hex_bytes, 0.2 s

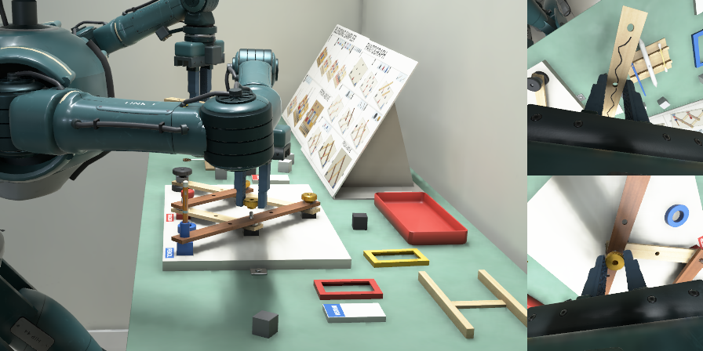R -10 384 1350, -1 100 0, -97 -1 26, 25. L -126 302 1809, 0 100 0, 56 0 83, 25. Base. Camera 442, 1 25 97, 100 -2 0

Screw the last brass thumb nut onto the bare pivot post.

8008018288018007E0D0B800800800800800800D3E800800800
